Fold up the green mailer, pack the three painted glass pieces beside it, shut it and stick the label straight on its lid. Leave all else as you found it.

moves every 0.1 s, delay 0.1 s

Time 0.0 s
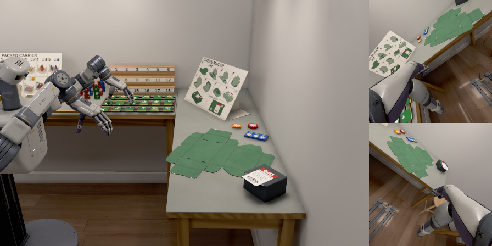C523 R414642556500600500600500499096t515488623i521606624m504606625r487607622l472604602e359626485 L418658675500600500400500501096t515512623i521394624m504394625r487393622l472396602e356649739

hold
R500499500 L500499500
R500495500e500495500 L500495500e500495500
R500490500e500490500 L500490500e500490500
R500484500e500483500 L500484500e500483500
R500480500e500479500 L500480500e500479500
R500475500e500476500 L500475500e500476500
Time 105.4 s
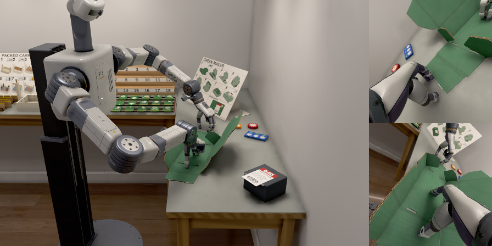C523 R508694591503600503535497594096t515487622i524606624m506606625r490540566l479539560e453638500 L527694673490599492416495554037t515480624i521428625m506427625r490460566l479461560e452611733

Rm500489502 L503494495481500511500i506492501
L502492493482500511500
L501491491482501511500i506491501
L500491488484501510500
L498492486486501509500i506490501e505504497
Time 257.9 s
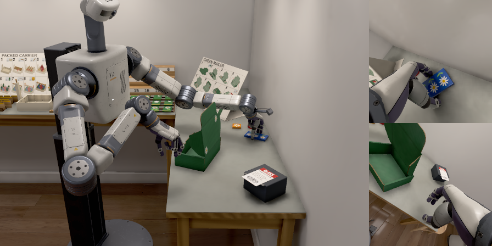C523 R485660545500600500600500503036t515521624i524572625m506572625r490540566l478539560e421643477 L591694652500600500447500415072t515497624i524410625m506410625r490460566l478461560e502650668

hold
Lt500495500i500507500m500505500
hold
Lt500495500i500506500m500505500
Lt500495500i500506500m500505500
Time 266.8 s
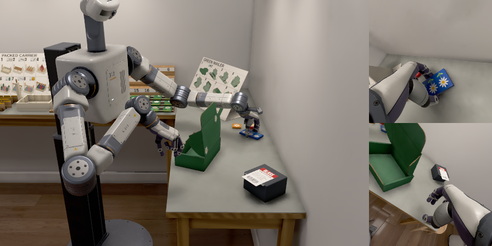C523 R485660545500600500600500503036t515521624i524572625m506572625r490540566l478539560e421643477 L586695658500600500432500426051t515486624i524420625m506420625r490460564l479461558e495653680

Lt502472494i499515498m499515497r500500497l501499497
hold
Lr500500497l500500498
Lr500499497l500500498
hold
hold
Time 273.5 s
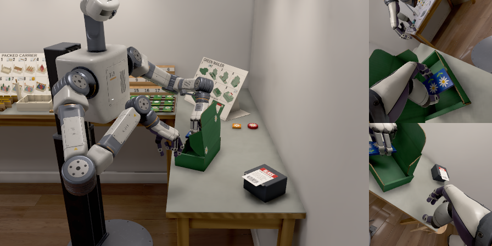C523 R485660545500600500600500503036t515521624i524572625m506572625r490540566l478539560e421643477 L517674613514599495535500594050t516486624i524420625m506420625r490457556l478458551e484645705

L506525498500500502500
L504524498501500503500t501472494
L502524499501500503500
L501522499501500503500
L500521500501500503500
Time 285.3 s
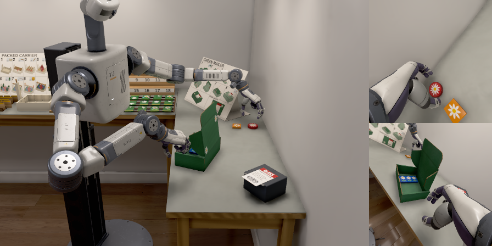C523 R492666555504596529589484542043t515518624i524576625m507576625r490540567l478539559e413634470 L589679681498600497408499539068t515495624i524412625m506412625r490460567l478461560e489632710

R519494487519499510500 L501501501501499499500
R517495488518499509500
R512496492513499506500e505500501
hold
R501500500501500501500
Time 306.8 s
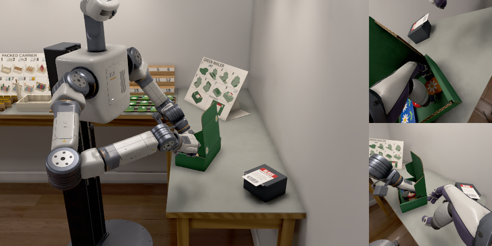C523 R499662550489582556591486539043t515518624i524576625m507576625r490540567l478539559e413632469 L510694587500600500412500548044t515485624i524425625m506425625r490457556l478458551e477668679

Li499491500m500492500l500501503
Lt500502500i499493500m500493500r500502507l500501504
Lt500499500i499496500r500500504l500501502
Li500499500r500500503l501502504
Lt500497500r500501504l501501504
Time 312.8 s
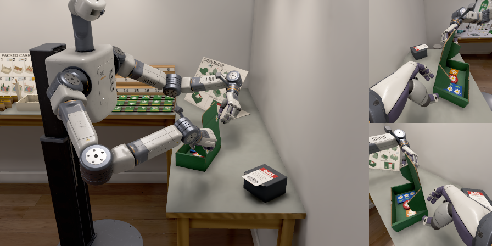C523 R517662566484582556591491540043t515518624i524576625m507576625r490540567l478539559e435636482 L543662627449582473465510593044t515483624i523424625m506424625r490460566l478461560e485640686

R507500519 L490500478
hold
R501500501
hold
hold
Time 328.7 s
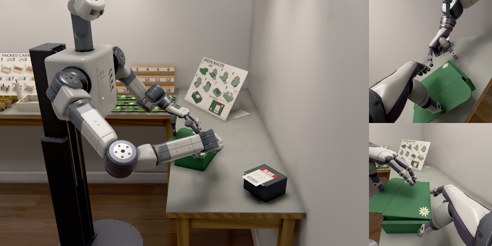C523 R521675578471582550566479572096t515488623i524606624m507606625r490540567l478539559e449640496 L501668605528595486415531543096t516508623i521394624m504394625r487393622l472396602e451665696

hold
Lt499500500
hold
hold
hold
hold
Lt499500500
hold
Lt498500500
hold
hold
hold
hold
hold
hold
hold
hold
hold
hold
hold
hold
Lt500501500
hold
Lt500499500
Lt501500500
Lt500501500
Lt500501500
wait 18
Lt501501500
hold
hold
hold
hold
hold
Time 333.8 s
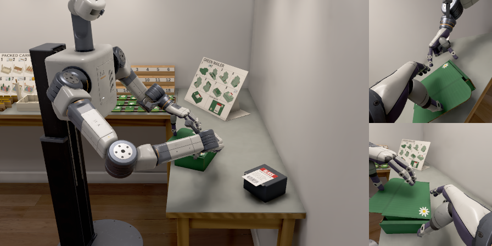C523 R521675578472582550566479572096t515488623i524606624m507606625r490540567l478539559e449640496 L501668605528595486415531543096t516508624i521394624m504394625r487393622l472396602e451665696

hold
Lt500500499
hold
R499505500
R497511501500501500500
R497515502
R497515502 Lt499500500
R497513501
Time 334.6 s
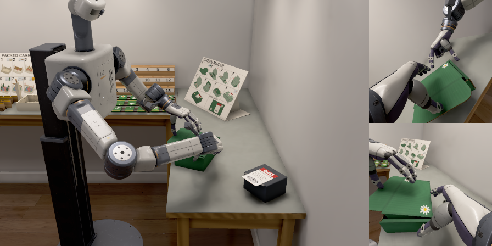C523 R520679579472582550567479571096t515488623i524606624m507606625r490540567l478539559e448642497 L501668605528595486415531543096t516508623i521394624m504394625r487393622l472396602e451665696

R497512501
R496510501
R497508501
R498505501
R498504501
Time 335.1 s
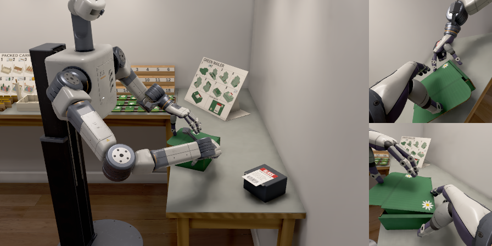C523 R519683579472582550567479571096t515488623i524608624m507606625r490540567l478539559e447644497 L501668605528595486415531543096t516508623i521394624m504394625r487393622l472396602e451665696

hold
Ri499497501
hold
Ri499496501
hold
Ri499496502
Ri499495502
hold
Ri499494502
hold
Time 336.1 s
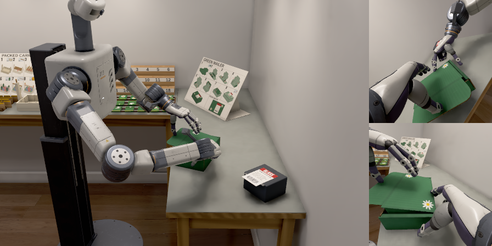C523 R519683579473582551567478571096t515488623i524606624m506606625r490540567l478539559e446644497 L501668605528595486415531543096t516508623i521394624m504394625r487393622l472396602e451665696

hold
Ri499494502
hold
hold
hold
Ri499494502
Ri499493502
Lt501500500
hold
Ri499493502
Ri499492502
Ri499491502
Ri499490503
Ri499489503
Ri499488503
Ri499488503
Ri499487503
hold
Ri498488503 Lt500501500
hold
Lt499500500
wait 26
Ri498489502
hold
L501508500501500503500
L502519500503500507500
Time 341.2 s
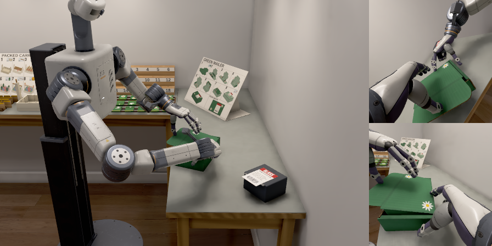C523 R519683580473582551567478571096t515488623i523603625m507606625r490540567l478539559e447644497 L501668605528595486415531543096t516507623i521394624m504394625r487393622l472396602e451665696

L501526501503500505500
L500527501500500499500
L497525502496500493500
L496523502494500488500
L496523503493500486500t500501500
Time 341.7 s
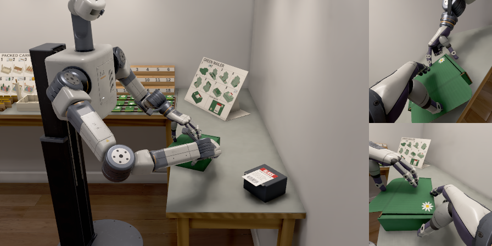C523 R519683580473582551567478571096t515488623i523602625m507606625r490540567l478539559e447644497 L501678605527595486415531543096t515507623i521394624m504394625r487393621l472396602e444666700

L497522502493501486500
L502514500495501490500
L507505497
L513495495t501499501
L516488494500500500500
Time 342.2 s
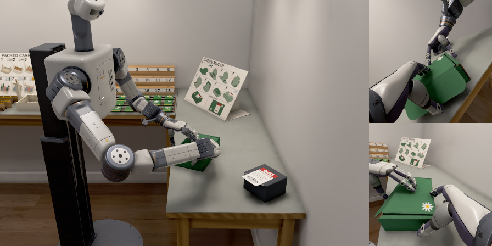C523 R519683580473582551567478571096t515488623i523602625m506606625r490540567l478539559e446644497 L501684605540589479421545541096t516512622i521394624m504394625r487393621l472396602e436667703

L517484494501500502500
L517482494502499504500
L515480494503500504500t499492502
L514479494502500504500
L514480494t498494501
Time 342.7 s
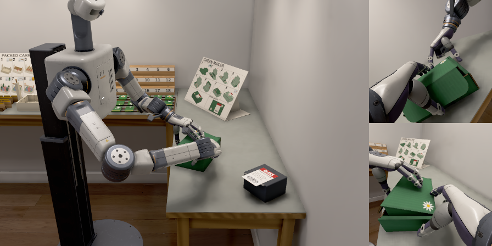C523 R519682579474581552567477570096t515488623i523602625m506607625r490540567l478539559e446644497 L507677603535592482418540542096t517513622i521394624m504394625r487393621l472396602e446666698

L516482494500500499500e520497491
L519485493498500496500t498495500e516497492
Ri500489503 L521487492497500494500
L523490492497500493500t498496501
L522491492497500493500
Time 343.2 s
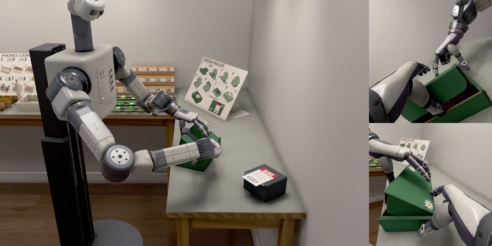C523 R520682579474581552568477570096t515488623i523603625m507607625r490540567l478539559e446644497 L513671600537591481419542541096t516510622i521394624m504394625r487393621l472396602e452666695

L517494494497500495500t498496501
hold
L496499503501500502500t497494501
L483501509505500508500
L473500512507500513500
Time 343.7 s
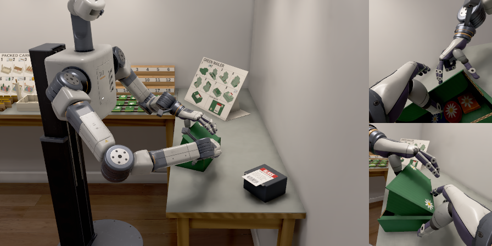C523 R520682579474581552568477570096t515488623i523603625m507607625r490540567l478539559e446644497 L518669598542588478421547540096t515510622i521394624m504394625r487393621l472396602e453666693

L469498513507500514500
L471493513506500513500
Ri499489502 L474488511505500510500t501498501e510494501
L482480508504500506500t502503501
L491475504502500503500t502505500
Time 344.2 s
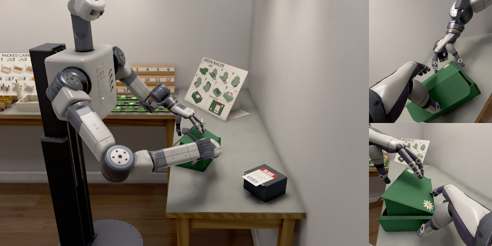C523 R519682579474581552568477570096t515488623i524602625m507607625r490540567l478539559e446644497 L505667604524596487414527543096t513507623i521394624m504394625r487393621l472396602e455664694

L498478501
L500488500
Lt500501500
hold
Ri498490502
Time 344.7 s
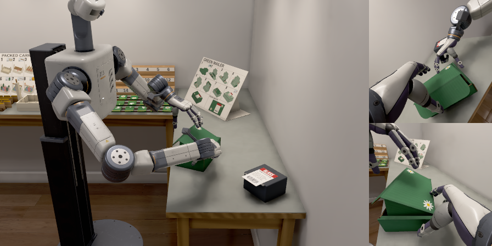C523 R520682579474581552568477570096t515488623i524602625m507607625r490540567l478539559e446644497 L502660605522597489414524544096t515512623i521394624m504394625r487393621l472396602e460662691

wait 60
R498506501
R499505500
R500505500
R501505499i499490502
R501506499
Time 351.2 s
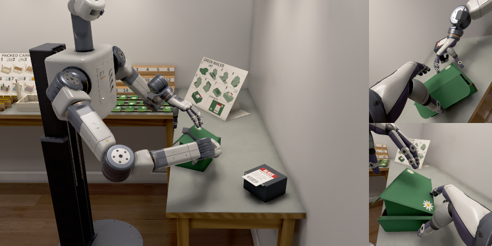C523 R520682579473581552567477571096t515488623i524601625m507607625r490540567l478539559e447644497 L502660605522597489414524544096t515512623i521394624m504394625r487393621l472396602e460662691

R501507499
R501507499i498491502
R500507499i497491502
hold
Ri496491502
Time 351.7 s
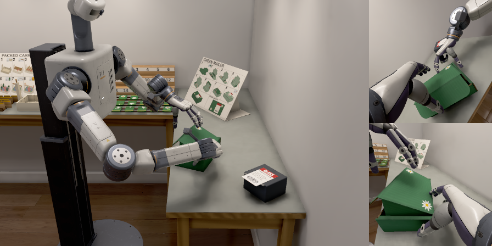C523 R521682579473581552567477571096t515488623i526600626m507607625r490540567l478539559e447644498 L502660605522597489414525544096t515512623i521394624m504394625r487393621l472396602e460662691

Ri495491502
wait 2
Ri495492502 L502500499
hold
Ri495492501
Ri495492501
Ri494494501
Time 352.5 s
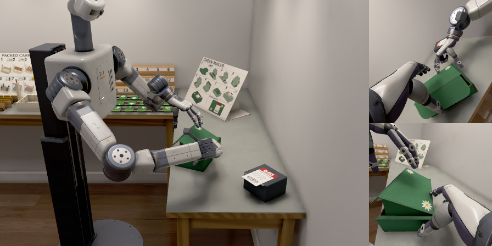C523 R520682579473581552567477571096t515488623i524600626m507607625r490540567l478539559e447644498 L502659605522597489414524544096t515512623i521394624m504394625r487393621l472396602e461662691

hold
hold
hold
Ri496493501
hold
hold
L501501500
hold
Ri497492502
hold
Ri497491502
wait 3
R500503498e502494497
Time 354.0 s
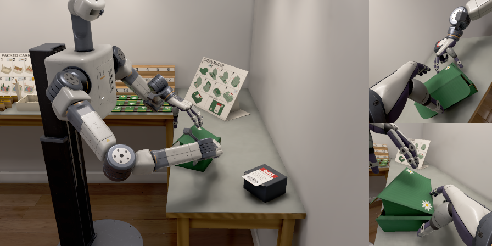C523 R520682579473581552567477571096t515488623i523601626m507607625r490540567l478539559e447644498 L502659605522597489414525544096t515512623i521394624m504394625r487393621l472396602e460662691

R501500497498501502500
R503498495
R506498495498501501500
R507501495i500495501
R508505496i500498500
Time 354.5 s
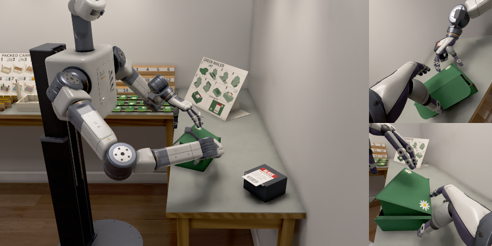C523 R522682577473582550568479571096t515488623i520593627m507607625r490540567l478539559e449642497 L503660605522597489414524544096t515512623i521394624m504394625r487393621l472396602e461662691

R506511498i503508498
R503514499i503512497
R498514501i503511498
R496511501
hold
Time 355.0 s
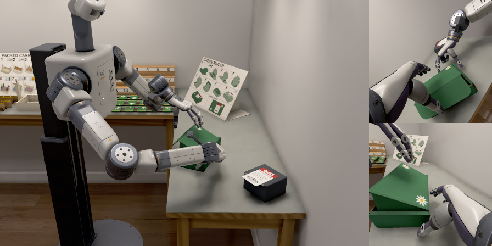C523 R523687577472582550568479571096t515488623i524605624m507607625r490540567l478539559e449644500 L503660605522597489414524544096t515512623i521394624m504394625r487393621l472396602e461662691

Ri500501500
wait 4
L499500500
hold
hold
hold
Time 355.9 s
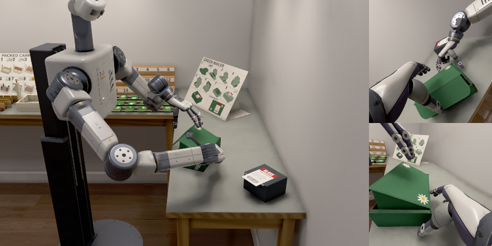C523 R523688577473582550568479571096t515488623i524605624m507607625r490540567l478539559e448645500 L502660605522597489414524544096t515512623i521394624m504394625r487393621l472396602e460662691

L496511502497500494500
L492521503494501488500
L491529503492501484500
L494526502491501484500
L501520499493501487500
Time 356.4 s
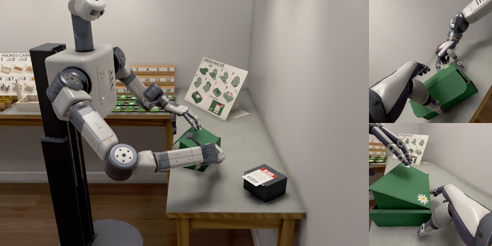C523 R523687577473582550568479571096t515488623i524605624m507607625r490540567l478539559e448645500 L501668605538591480420542542096t515512623i521394624m504394625r487393621l472396602e446665701

R500501500 L506512497496501492500
L510502495
L511496495
R500500500 L510491496501500501500
L509489496501500502500
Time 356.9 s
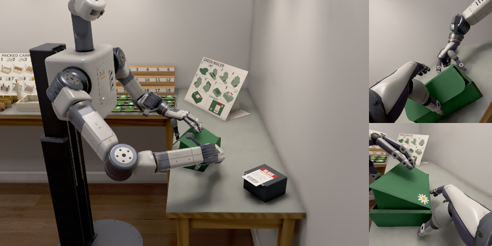C523 R523688577473582550568479571096t515488623i524605624m507607625r490540567l478539559e448645500 L504669603543587477423549541096t515513623i521394624m504394625r487393621l472396602e444665701

L508489496501500503500
L506489497501500504500
L497489502502500505500
L487487506503500505500
L486481506504500507500e518494494
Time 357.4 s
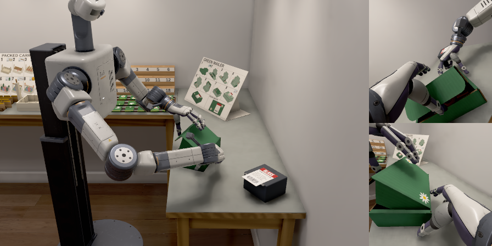C523 R523688577473582550568479571096t515488623i524605624m507607625r490540567l478539559e448645500 L505664603538590479420544542096t515513623i521394624m504394625r487393621l472396602e450665698

L491475503505500508500e528493486
L497480501504500507500
L499491500
hold
hold
